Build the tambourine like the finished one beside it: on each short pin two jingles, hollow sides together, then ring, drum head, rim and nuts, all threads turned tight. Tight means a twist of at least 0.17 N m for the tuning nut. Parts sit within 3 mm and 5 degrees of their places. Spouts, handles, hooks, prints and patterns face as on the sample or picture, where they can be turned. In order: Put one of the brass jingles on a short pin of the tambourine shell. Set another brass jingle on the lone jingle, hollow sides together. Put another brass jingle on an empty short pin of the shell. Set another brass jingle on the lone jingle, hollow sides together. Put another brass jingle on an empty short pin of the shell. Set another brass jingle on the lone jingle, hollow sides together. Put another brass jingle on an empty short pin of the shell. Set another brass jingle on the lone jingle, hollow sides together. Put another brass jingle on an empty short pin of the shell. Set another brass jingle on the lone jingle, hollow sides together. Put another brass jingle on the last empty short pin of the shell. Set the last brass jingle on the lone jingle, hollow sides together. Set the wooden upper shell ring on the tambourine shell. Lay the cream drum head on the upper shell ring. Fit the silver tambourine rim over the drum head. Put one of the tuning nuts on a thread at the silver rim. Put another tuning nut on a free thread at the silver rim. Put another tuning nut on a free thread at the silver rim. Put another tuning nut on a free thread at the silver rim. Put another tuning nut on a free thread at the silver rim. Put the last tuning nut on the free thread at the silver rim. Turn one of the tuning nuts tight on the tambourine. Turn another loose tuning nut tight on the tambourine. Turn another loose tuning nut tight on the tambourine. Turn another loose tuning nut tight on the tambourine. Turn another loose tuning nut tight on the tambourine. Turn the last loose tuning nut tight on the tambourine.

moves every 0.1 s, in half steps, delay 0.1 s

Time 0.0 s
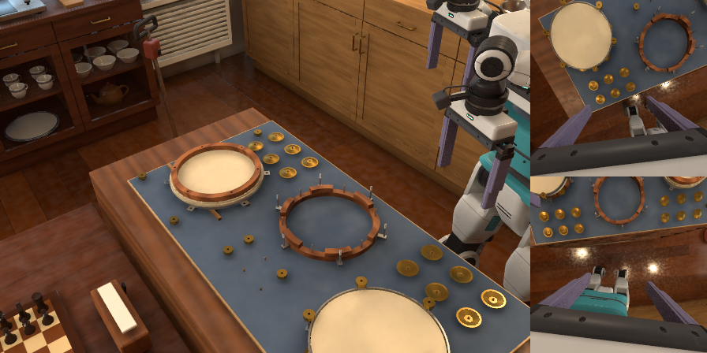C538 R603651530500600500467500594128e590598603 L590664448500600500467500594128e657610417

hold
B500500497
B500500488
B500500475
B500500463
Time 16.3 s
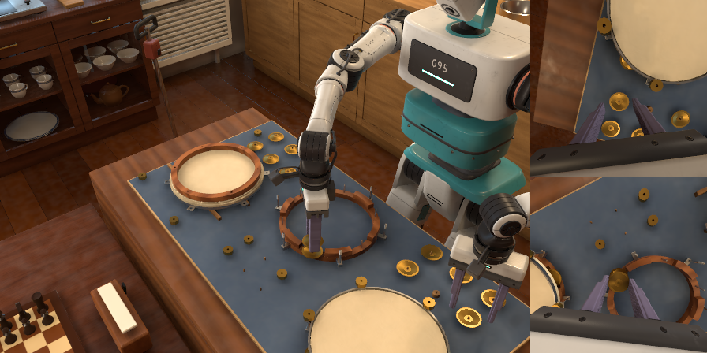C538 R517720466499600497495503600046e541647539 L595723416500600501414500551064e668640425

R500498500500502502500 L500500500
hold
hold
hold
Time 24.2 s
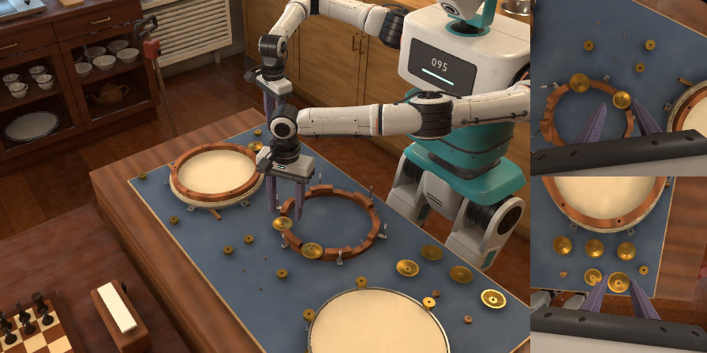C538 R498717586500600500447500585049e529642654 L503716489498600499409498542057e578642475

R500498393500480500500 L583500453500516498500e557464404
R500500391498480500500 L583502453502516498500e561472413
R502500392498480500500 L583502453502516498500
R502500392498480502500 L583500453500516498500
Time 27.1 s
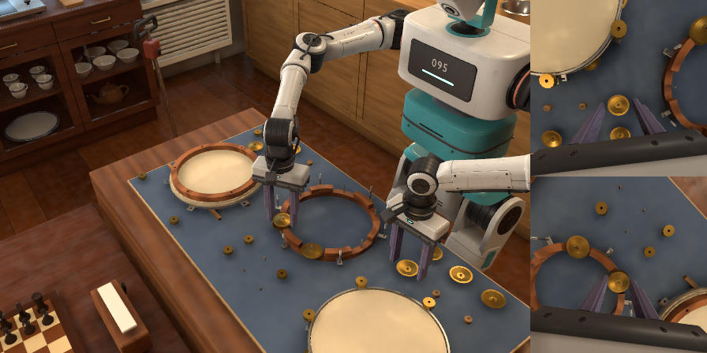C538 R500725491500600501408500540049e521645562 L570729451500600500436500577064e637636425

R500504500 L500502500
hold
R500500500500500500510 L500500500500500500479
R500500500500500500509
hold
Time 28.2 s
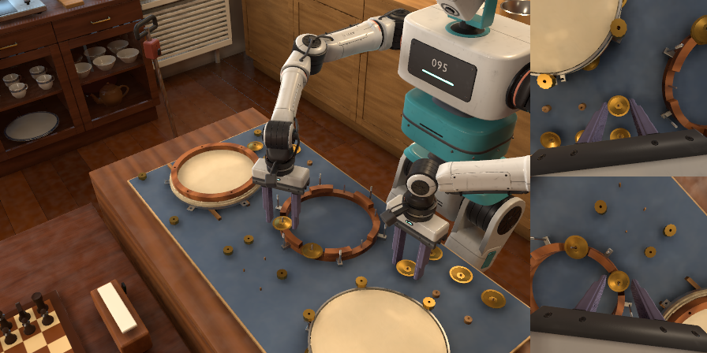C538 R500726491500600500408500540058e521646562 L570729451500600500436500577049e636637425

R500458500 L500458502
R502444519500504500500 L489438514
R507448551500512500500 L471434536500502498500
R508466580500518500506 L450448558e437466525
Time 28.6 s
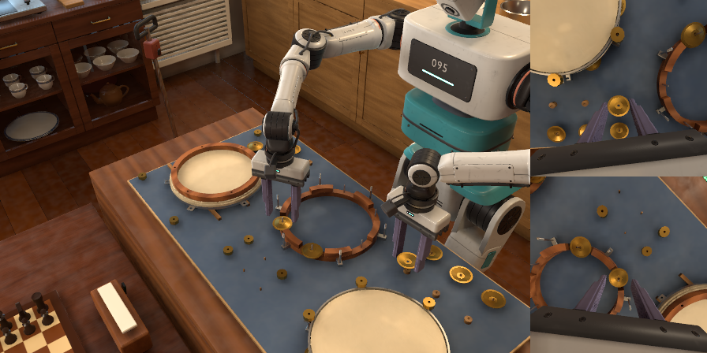C538 R500719492500600500409500541058e520641564 L569721452499600500436499577049e637634425

R511484595500520500500 L436474572500502500500e419474533
R514496602500522498500 L433494579500504502500e413488538
R515500604500522498500 L433500579e412496543
R513502606500524498500 L433502579502502500500e415500548
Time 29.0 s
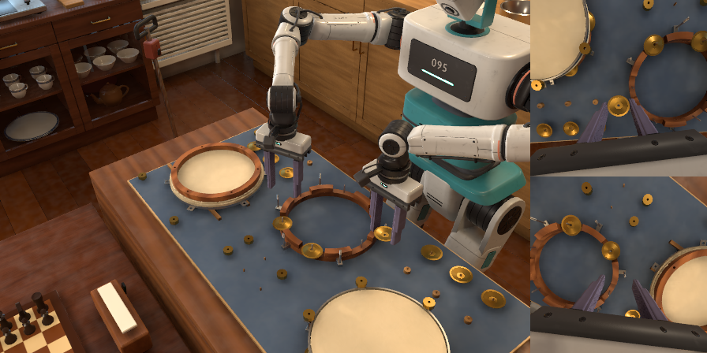C538 R502714511499600500416500554064e513635585 L557714467500600500438501579049e621629432

R513502606500524498500 L430500580502504500500
R515502604502522498500e504490599 L432500581
R513500604502522498500e511492597 L433500579500502502500
R513500604502524498500e516502600 L433500579500504502500
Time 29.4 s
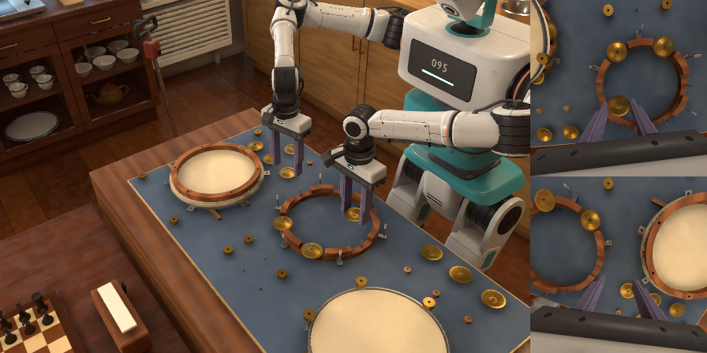C538 R505714534499600499426500568064e512632608 L542714484501600500440501580049e602629444

R515502606502524498500e524506602 L430500580
R513502606500522498500 L430500580500504502500
R513500604500522498500 L433500579
R513508595502520498500 L433502577502502502500
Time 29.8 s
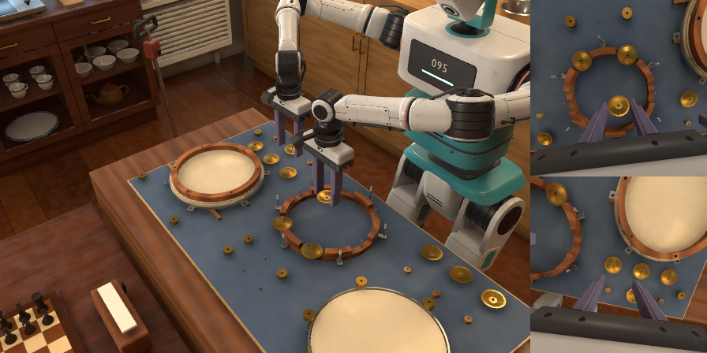C538 R508714557500600499439500579064e517634631 L527715501501600500442501581049e587632460

R510524580502518500500 L436508572502502502500
R507538557502514500500 L451518552500502502500
R504542528 L475530527
R503530507 L490528506
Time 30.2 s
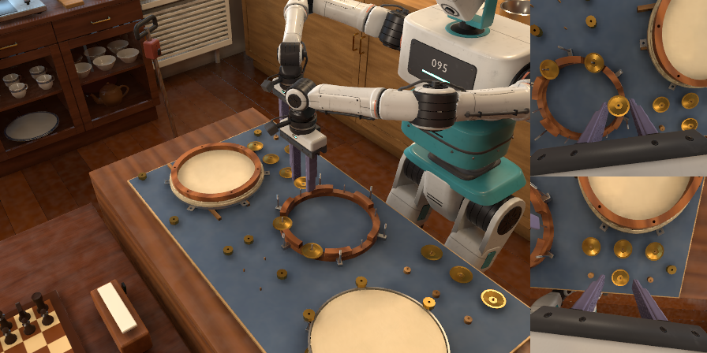C538 R510719574500600499451500587064e525640647 L514716517501600500443501582049e578638479

R500514500 L498516498
hold
hold
hold
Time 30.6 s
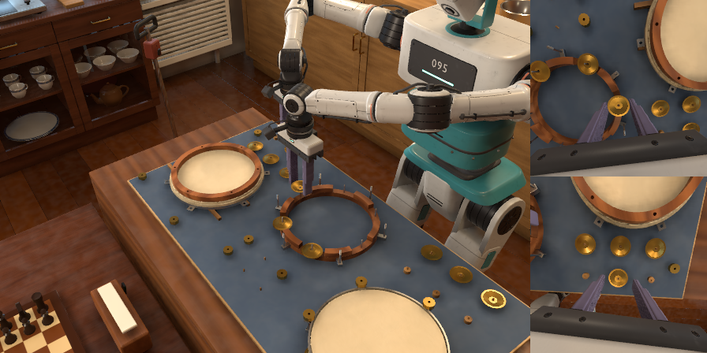C538 R510723575500600500451500587064e525641647 L513720518500600500443500582049e577641481

hold
R500510498 L500506500
R500520498 L500514502
R500524500 L500522502500502500500
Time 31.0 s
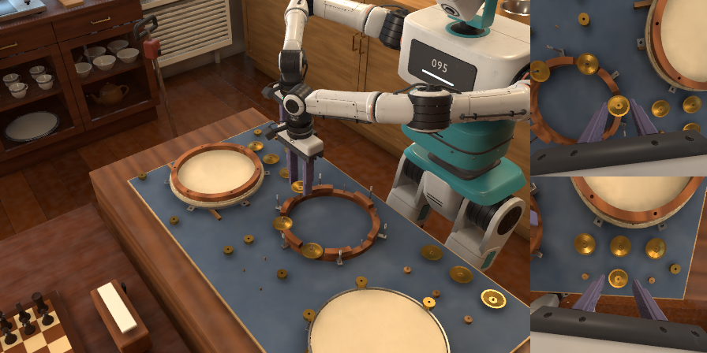C538 R510725575500600500451500587064e525641647 L513721518500600500443500582049e577641481

R500524500e495500493 L500524500
R500522500e495498493 L502526500
R500516498 L500524500
R500510500 L500516500
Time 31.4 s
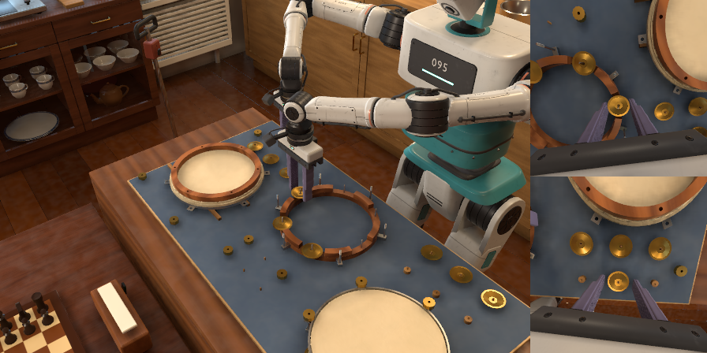C538 R510730575500600500451500587064e524642646 L513726518500600500444500583049e577643481

hold
L500500500
R500498500500500500480 L500500500500500500510
L500500500500500500509
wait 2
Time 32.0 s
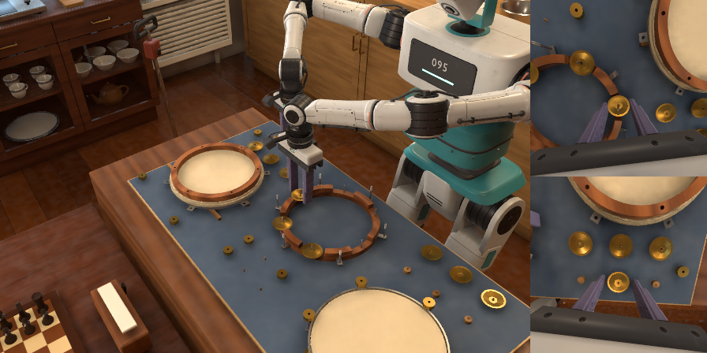C538 R510730575500600500451500587064e523642646 L513728518500600500444500583049e576645481

hold
hold
R500498500 L500494500
R500486500500500500494 L500472500
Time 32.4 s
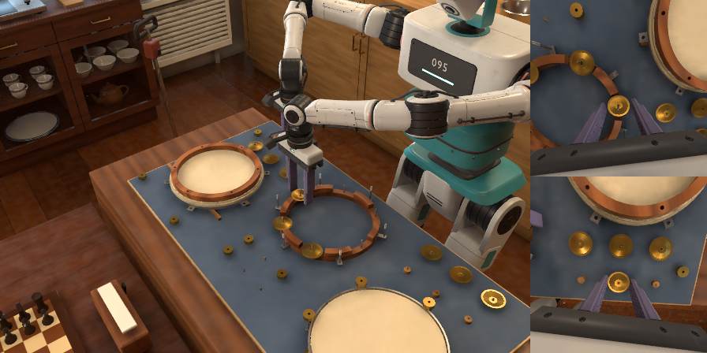C538 R510730575500600500451500587049e523642646 L513728518500600500444500583058e576644481

R500470500 L503448497
R501452496 L522440485500498500500
R501440486 L544446469502498500506
R503444468 L563466449502498500500e539452419
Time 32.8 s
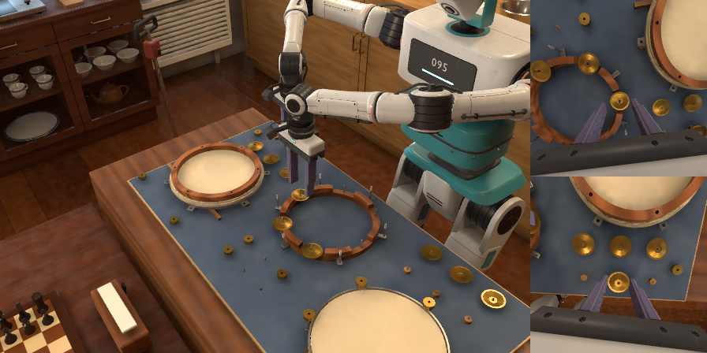C538 R510724575500600500451500587049e524641647 L515719517500600500444500583058e578639478

R503458451500498498500 L575488439500498500500
R502478439500496498500e471468440 L582500437500496498500
R502490431500496500500e469472431 L584502439
R504498429e471482430 L582502437500498498500
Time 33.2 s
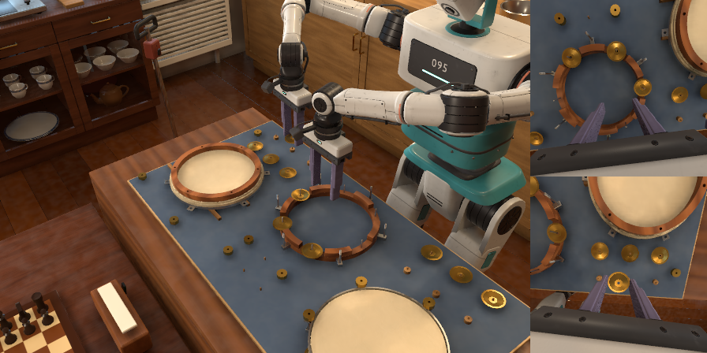C538 R511715565501600500450500586049e520635638 L530714505499600500442499581064e589630459

R504500429500498500500e474488433 L582502437
R502500431498496500500e479490430 L582502437498496498500
R504500429 L582500437
R504500429498498502500 L582500439500498498500
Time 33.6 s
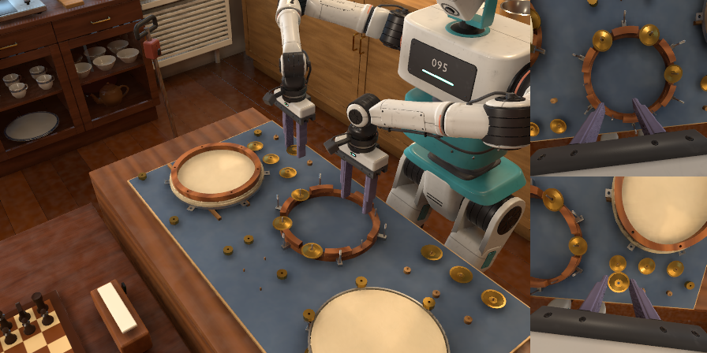C538 R511714550501600501448500585049e514632623 L548714491499600500440499580064e603627443

R503500431500496502500 L582500439500498498500
R502502431500496500500 L582502437500496498500
R502500429 L580502436e595502460
R503500431498498500500 L580500438498498498500
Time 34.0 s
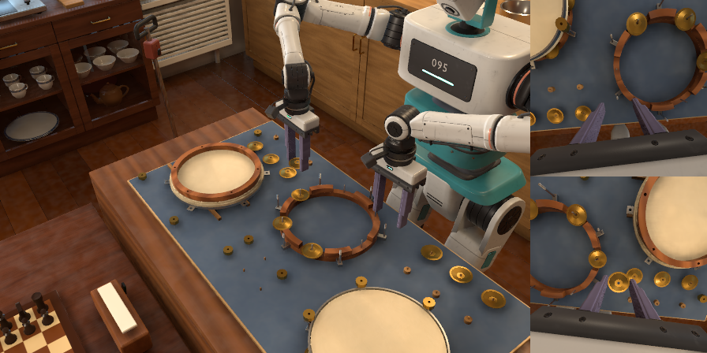C538 R512715534500600501446500584049e512631607 L566714478499600501439499579064e623627431

R503502435498496502500 L579502440498498498500
R502510447e503502443 L569518448498496498500
R501520461500498500500e504502458 L554534461
R499524479e501508478 L530542478
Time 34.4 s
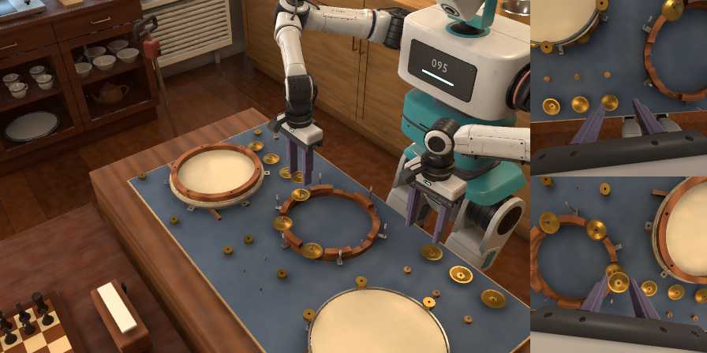C538 R513715520500600500444500583049e512632594 L583716465499600500437499578064e644630425

R499522494 L510538492
R500514500 L502522498
L500508498500500500500
hold
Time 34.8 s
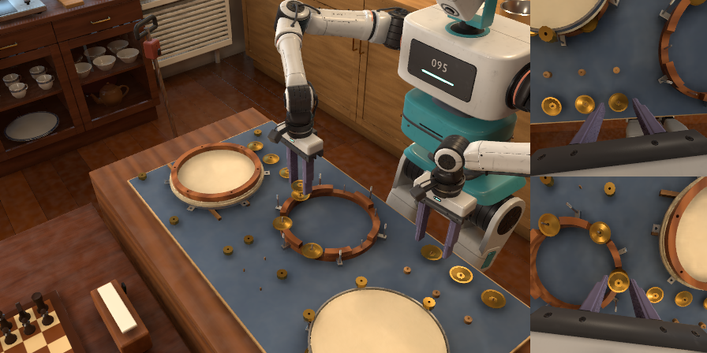C538 R513720518501600500444500583049e512634590 L587723462500600500437500578064e648634424

hold
hold
R498506500 L500506502
R498514498500500502500 L500514502
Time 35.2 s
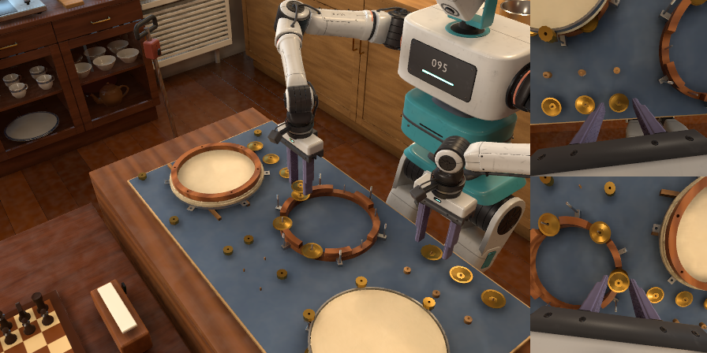C538 R513720518500600500444500583049e512634590 L587724462500600500437500578064e648634424

R500518498 L500520502
R500518500 L500520500
R500520500 L500516500
R500522500 L500512500
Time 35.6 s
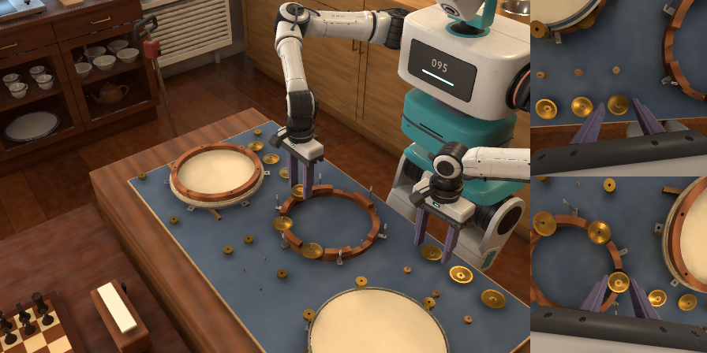C538 R513724517500600500443500582049e512635590 L587728462500600500437500577064e647636424

R500514500
R500504500 L500502500
hold
R500500500500500500510 L500500500500500500480
R500500500500500500509
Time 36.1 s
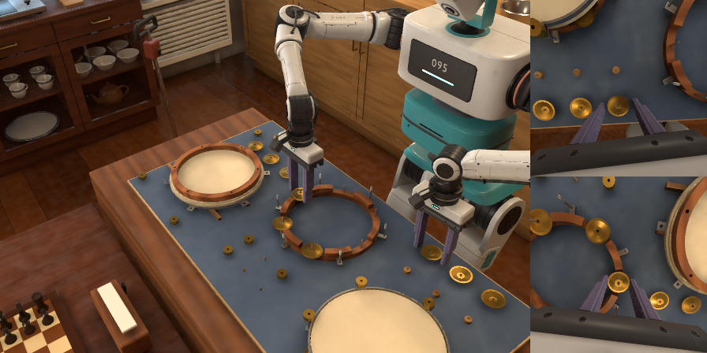C538 R513726517500600500444500583049e512637589 L587729462500600500437500578064e646636424

hold
hold
hold
hold
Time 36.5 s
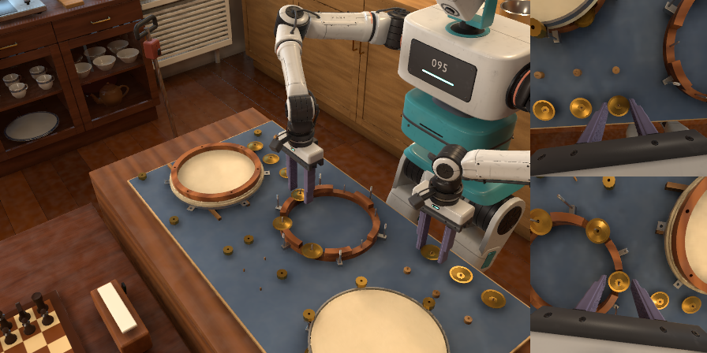C538 R513726517500600500444500583058e512637589 L587729462500600500437500578049e646636424

R500486500 L500486500500500500494
R500460500 L500460502
R493444515500504500500 L491440514500504500500
R480448545500508500500 L475434535500512500500e466460513
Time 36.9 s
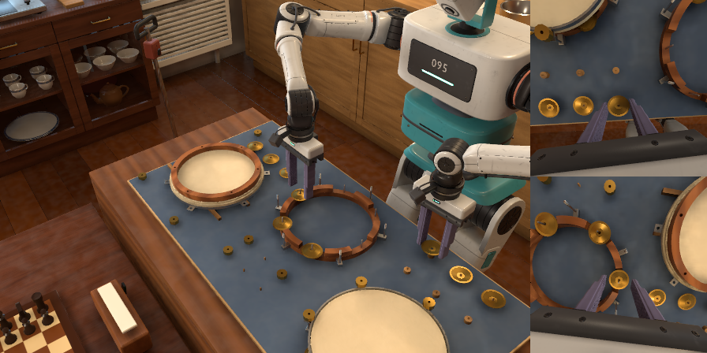C538 R513721518500600500444500583058e512635590 L587723463500600500437500578049e648635424

R466464568500512500506 L456448556500518500500e434456520
R458484585500516498500 L445472571500524500500
R457498591500518498500 L439492578500528500500
R457502591500518500500e508502582 L439500580500528500500
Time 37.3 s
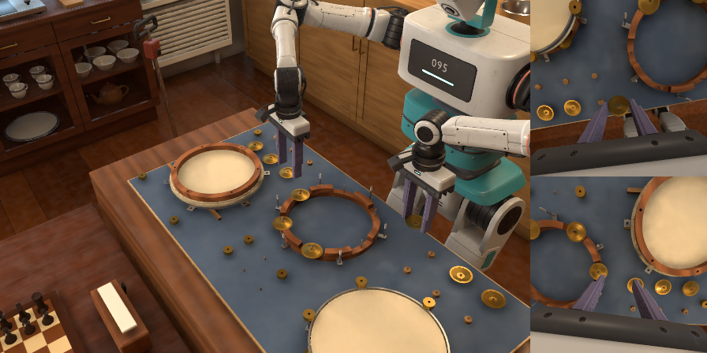C538 R505714533500600500453500588064e512632604 L577714475500600500450500586049e635627428

R457500591502518500500e513502579 L438500582502528500500
R456500593502518500500e517504578 L440500583502528500500
R456500593500518500500 L440502581502528502500
R455500590500518500500 L439500580502528502500
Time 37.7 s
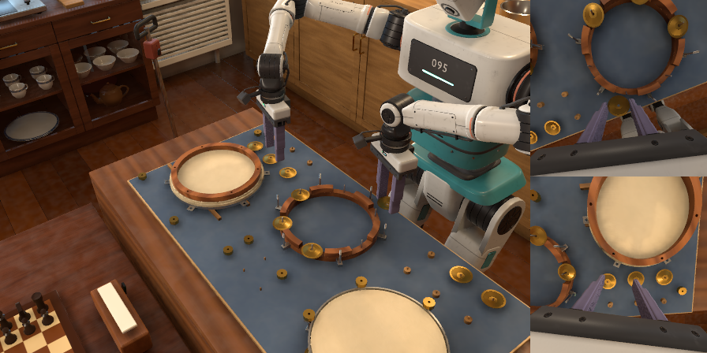C538 R496715553500600500465500594064e514633622 L563714493501600500469500595049e613626437

R455500590502518500500 L439500580500528500500
R454500592502518500500 L439500580500528500500e429504570
R460510585500516500500 L441502579502526502500
R467526571502514500500 L445508571502524502500
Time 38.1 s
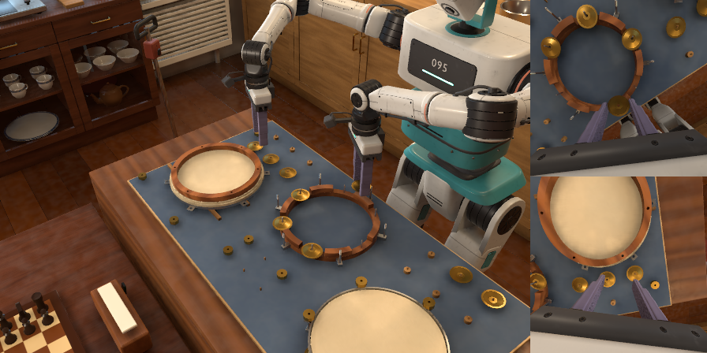C538 R486715573500600499478501598064e519636638 L550714511501600500490500599049e595627451

R477538548502510500500 L459518552500518502500
R489540522 L478528526500510502500
R497530505 L492528506
hold
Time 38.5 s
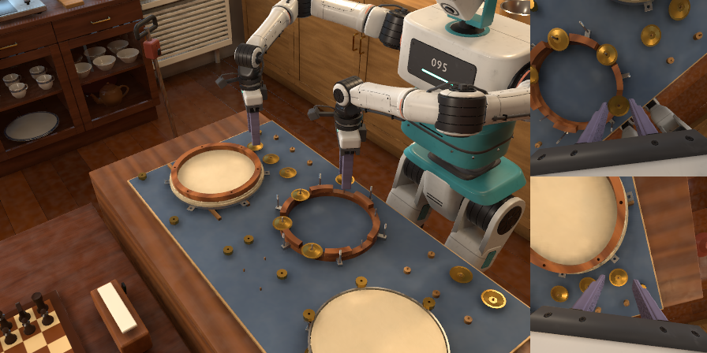C538 R482722581500600500484500599064e522640643 L543719520500600499501501600049e586631462

L500502500
hold
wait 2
R500510500 L500508498
R500522500 L501516496
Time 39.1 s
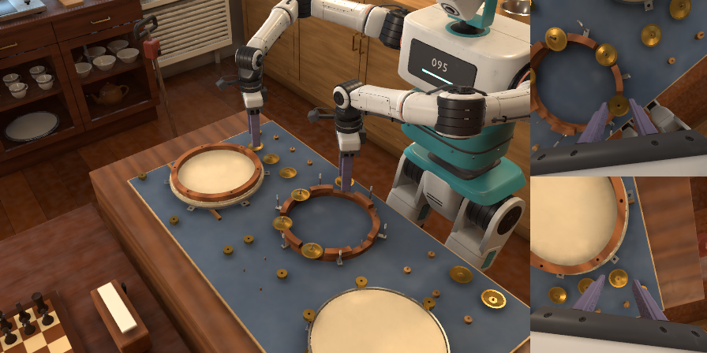C538 R482723581500600500484500599064e522640643 L542720520500600500501500600049e586632462

R500526500 L500522498502500500500
R500524498 L500524500
R500520500 L500526500
R500518500 L500526500
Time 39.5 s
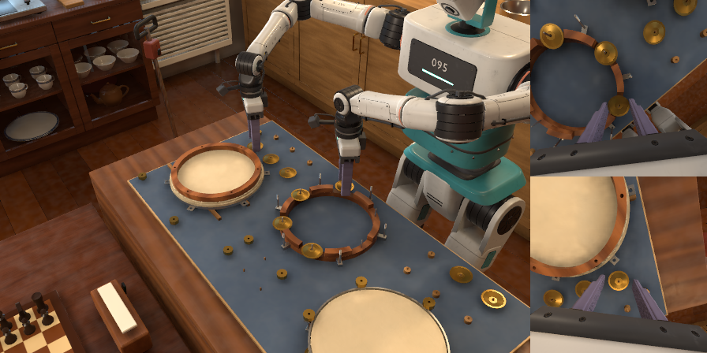C538 R482728581500600500484500599064e521642642 L543724520500600500501500600049e586635462

L500518500
hold
L500500500
R500500500500500498480 L500500500500500500510
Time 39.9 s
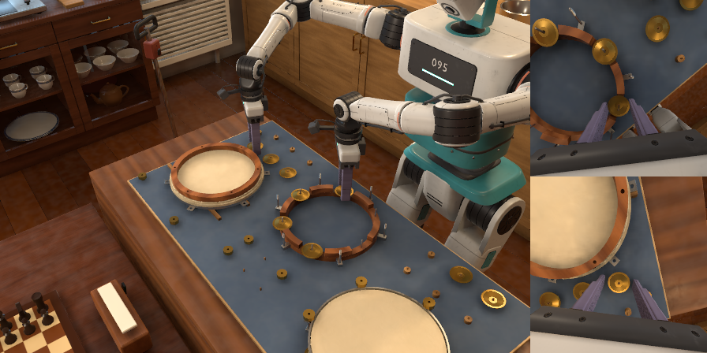C538 R482730581500600500483500599064e521642642 L543728520500600500501500600049e585637462

L500500500500500500509
hold
R500500502
hold
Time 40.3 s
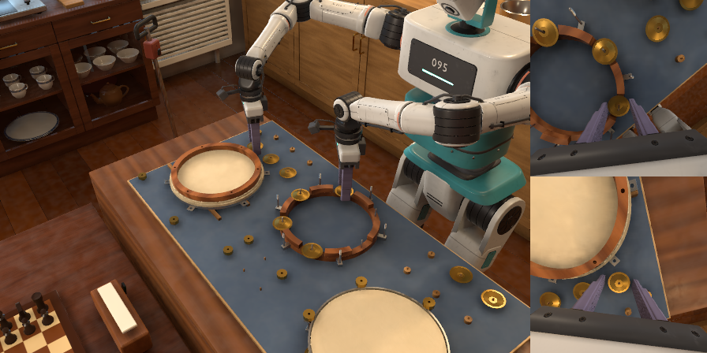C538 R482730581501600500483500599052e521642641 L543728520500600500501500600059e585637462

hold
R500496500 L500496500
R500476500500502500497e503486503 L500472500
R503452497 L503448497500498500500
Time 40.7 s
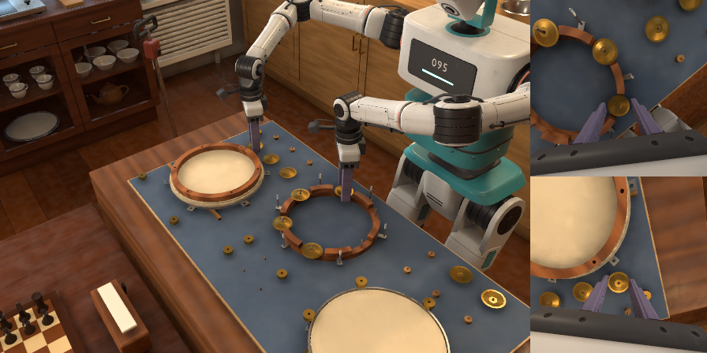C538 R482730581501600500484500599046e521642642 L543727520500600500501500600058e585637462

R514434485 L517438477500492500500
R529432470500502500500 L535444455500482498506e540456458
R546452451 L548468433500474498500
R559476438500504500500 L557490421500470500500
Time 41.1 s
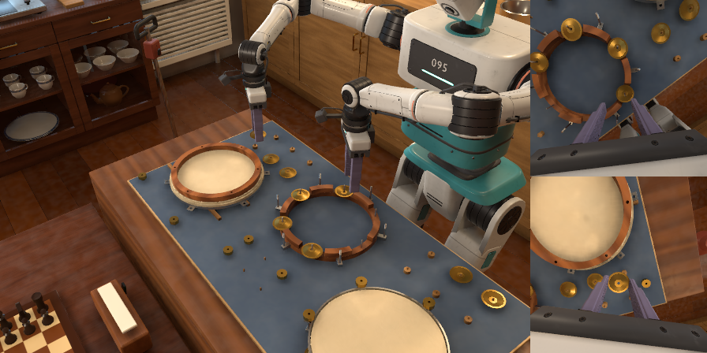C538 R486716577500600500485500599046e522638642 L548715513500600501492499600058e591629457

R565492433500506500500 L562500416498468500500
R567498431500506500500e481482457 L562502416498466498500
R567502433500506498500e481478450 L562502418500466498500
R567500433500506498500e481480448 L562500418500466498500
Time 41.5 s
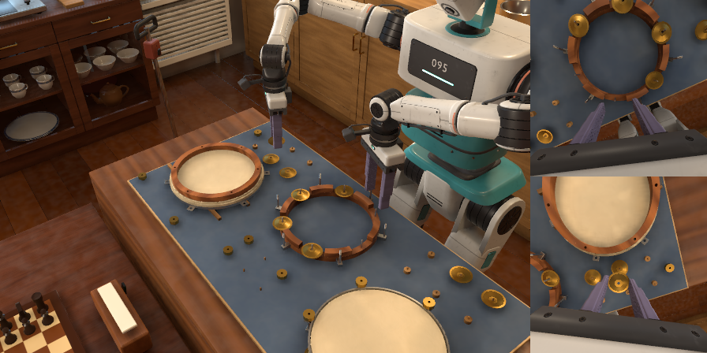C538 R500715562499600500489500599046e519635635 L561715495500600500467499595064e606626442

R567500431498506500500e482484445 L562500418498466498500
R567500431498504500500e483486439 L560500417498468498500
R567500433498504498500e485486431 L562502416500468500500
R567500433500506498500 L562500416500468500500
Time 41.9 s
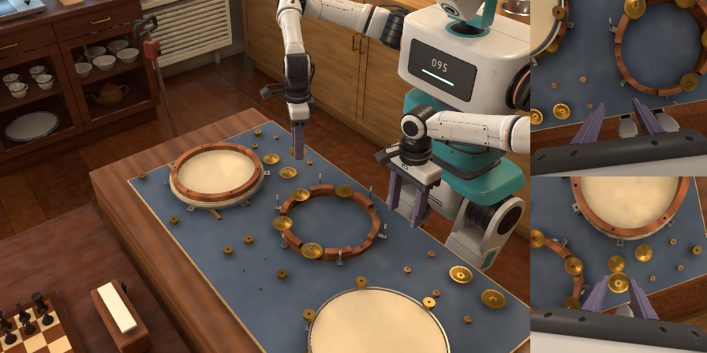C538 R515715548500600500493500600046e515631623 L575715477500600501445499584064e626627430

R567500431500506500500 L562500416498466498500
R567500431498506500500 L562500418498466498500e602522486
R567500433498506500500 L562500418498468498500e604524493
R565500433 L560504419498468500500e600530500
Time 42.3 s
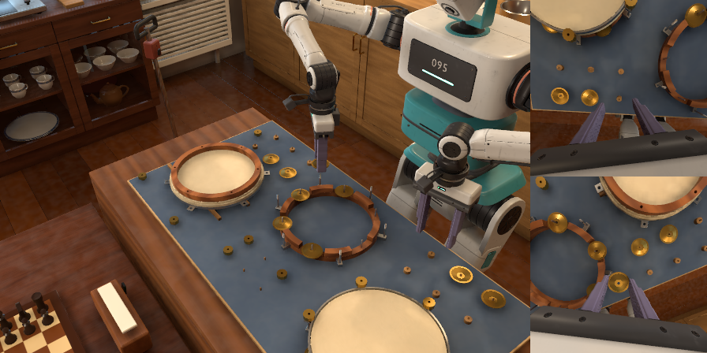C538 R529715533500600500498500600046e513628605 L588715459500600501426499567064e651631425

R559506438500504500500 L553518430498472500500
R551514446498504500500 L542534444498478498500
R532522468498504498500 L522540468498488498500
R513528487 L507538489e507524497
